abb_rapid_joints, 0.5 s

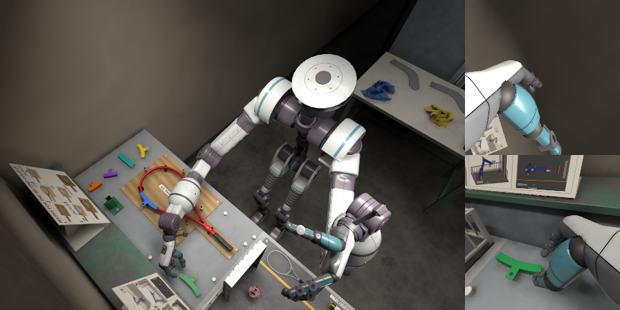R joints 49 20 -32 74 52 -54 24, 837 -54 57, -5 55 -83, 99 10 0, 22, tips 21 29 154, 23 88 155, 8 55 92. L joints 84 29 0 107 39 -90 118, 713 323 906, 69 -71 16, -71 -63 31, 119, tips 21 14 152, 30 -130 154, 6 -130 154. Torso joints 550. Base. Camera 961 322 1596, -44 -35 -83, -68 73 5
T_ROB_R: MoveAbsJ [48.6,19.8,-31.7,73.9,51.6,-53.6,23.8], vmax, fine, tool0;
T_ROB_R: g_MoveTo 21.9;
T_ROB_R: Set_thumb [21.3,28.8,153.7];
T_ROB_R: Set_index [22.6,87.6,154.8];
T_ROB_R: Set_middle [8.3,54.6,92.4];
T_ROB_L: MoveAbsJ [84.3,29.4,-0.1,107.0,39.0,-90.0,117.6], vmax, fine, tool0;
T_ROB_L: g_MoveTo 119.0;
T_ROB_L: Set_thumb [21.4,13.5,151.9];
T_ROB_L: Set_index [29.9,-129.6,153.6];
T_ROB_L: Set_middle [5.8,-130.1,154.5];
Set_torso [550.2];
Set_base [0.0,0.0,0.0];

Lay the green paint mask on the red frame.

T_ROB_R: MoveAbsJ [48.0,15.9,-33.2,69.9,48.7,-50.0,23.7], vmax, fine, tool0;
T_ROB_R: g_MoveTo 22.1;
T_ROB_R: Set_thumb [21.4,28.8,153.7];
T_ROB_R: Set_index [22.5,87.3,154.7];
T_ROB_R: Set_middle [8.0,54.9,92.6];
T_ROB_L: MoveAbsJ [84.4,29.4,-0.1,107.0,39.0,-90.0,117.6], vmax, fine, tool0;
